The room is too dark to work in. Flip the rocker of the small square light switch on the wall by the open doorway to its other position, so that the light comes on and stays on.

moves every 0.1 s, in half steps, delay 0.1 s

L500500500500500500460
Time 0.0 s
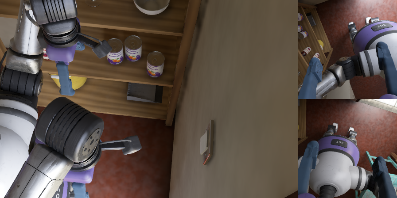C564 R479673293500600500490500400100e439645230 L466675351500600500490500400100e442658417

L513508494498502493460
L531522486496502482460e521512506
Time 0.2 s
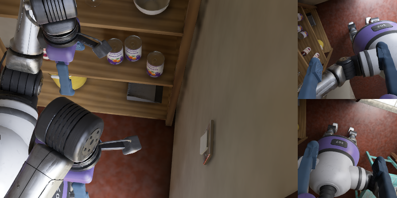C564 R479673293500600500490500400100e439645230 L466675351501600500490500400099e442658417

L549538475495504473460e544522507
L567550467494504470460e547524506
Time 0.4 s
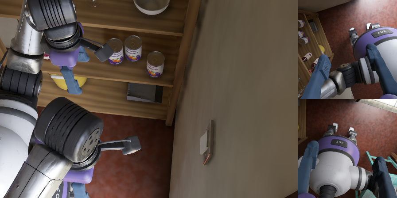C564 R479673293500600500490500400100e439645230 L470678348509600498489499401060e444659418

L576554461493504468460e533518503
L576554461493506466460e523514502
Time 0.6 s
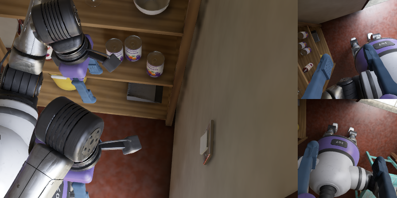C564 R479673293500600500490500400100e439645230 L478684345521598496487498401052e450661419

L578554462493506466460e534520500
L579552463493504468500e543524499
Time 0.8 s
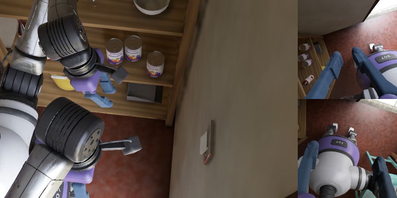C564 R479673293500600500490500400100e439645230 L487690340533594493485498401014e452663419

L581552464493504468500e537520497
L579552463493506466500e529514496
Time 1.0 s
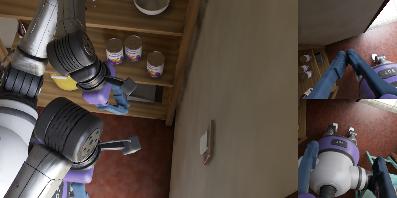C564 R479673293500600500490500400100e439645230 L496696336544589490483498401000e457666418

L579548463493506466500e526512492
L581546464493504466500e529514489
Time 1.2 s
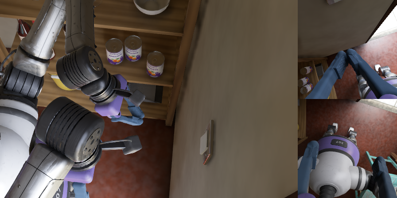C564 R479673293500600500490500400100e439645230 L504702332555583487480498402000e461667418

L585546465493504468500e533514486
L587544466493506468500
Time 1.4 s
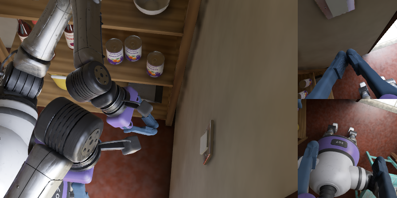C564 R479673293500600500490500400100e439645230 L514707328565575485479498402000e464669416

L583538471493506466500
L575530476493504466500
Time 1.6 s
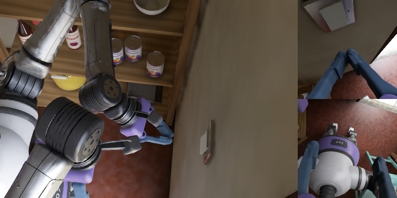C564 R479673293500600500490500400100e439645230 L523711324573566481476499403000e468670414

L562518482494504470500
L548510490494504475500
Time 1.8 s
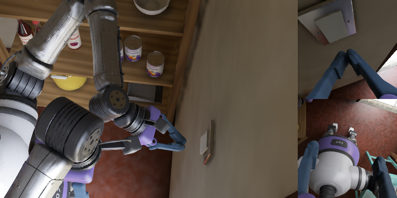C564 R479673293500600500490500400100e439645230 L531714322580556478474499403000e473673412

L531504496496502482500e510508497
hold
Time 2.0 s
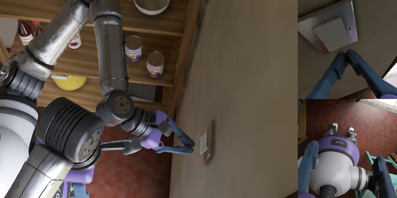C564 R479673293500600500490500400100e439645230 L536715321584549476473500404000e475675412

L502498501
hold
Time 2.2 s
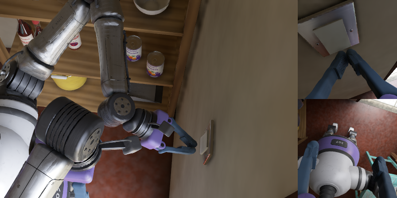C564 R479673293500600500490500400100e439645230 L536715321585547476473500404000e475675412

hold
hold
L511500500
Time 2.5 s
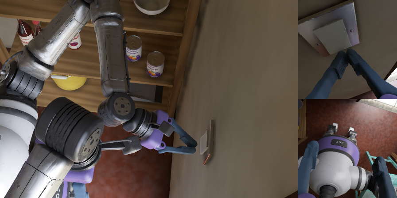C564 R479673293500600500490500400100e439645230 L536715321585547476473500404000e475675412

L520502499
L522502499
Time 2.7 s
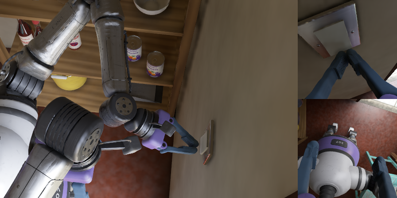C564 R479673293500600500490500400100e439645230 L538715321585547476473500404000e476675411

L520500499
L520498499
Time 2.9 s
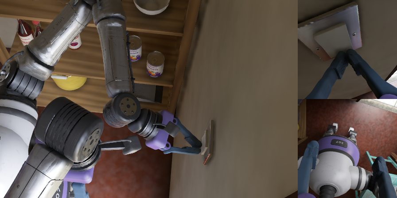C564 R479673293500600500490500400100e439645230 L540715321585547476473500404000e476676411

L516500497
L503500499
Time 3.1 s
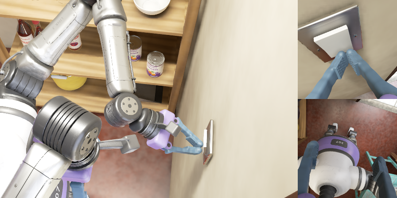C564 R478673293500600500490500400100e439645230 L540715321585547476473500404000e477676411

L482500502
L447500506
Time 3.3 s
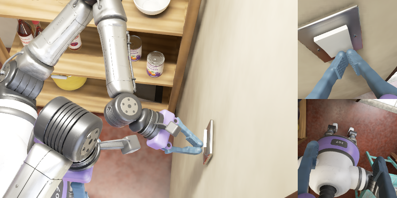C564 R479673293500600500490500400100e439645230 L540715321585547476473500404000e477676411

L416500508500500500540
L411498510500500500540e471480509
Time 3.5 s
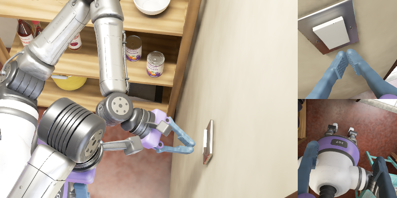C564 R479673293500600500490500400100e439645230 L532715321585547476473500404000e475675412

L423500508500500500540
L438502507502500501540
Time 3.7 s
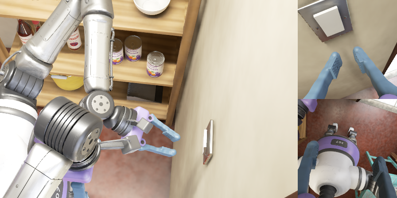C564 R479673293500600500490500400100e439645230 L523715323585546476473500404037e472673414

L452502504502500501540
L473500503500500500540
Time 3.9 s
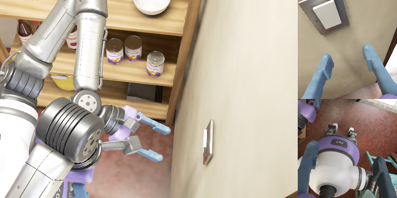C564 R479673293500600500490500400100e439645230 L517715323585547476473500404069e470672414

L491500501499500502518
hold
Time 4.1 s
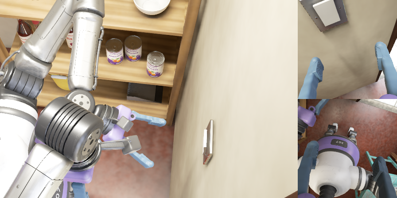C564 R479673293500600500490500400100e439645230 L514715323585547476473500404099e469671414

hold
hold
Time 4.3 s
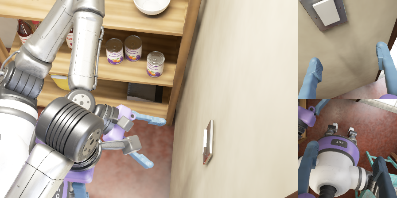C564 R479673293500600500490500400100e439645230 L514715323585547476473500404100e469671415

hold
hold
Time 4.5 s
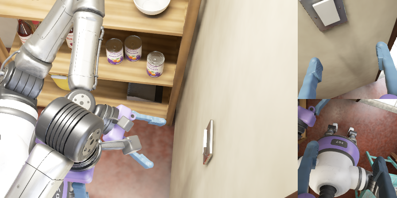C564 R479673293500600500490500400100e439645230 L514715323585547476473500404100e469671415

hold
hold
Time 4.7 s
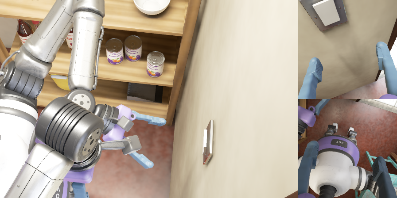C564 R479673293500600500490500400100e439645230 L514715323585547476473500404100e469671415

hold
hold
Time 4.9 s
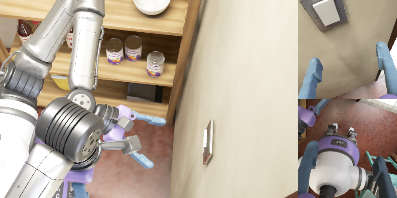C564 R479673293500600500490500400100e439645230 L514715323585547476473500404100e469671415

done
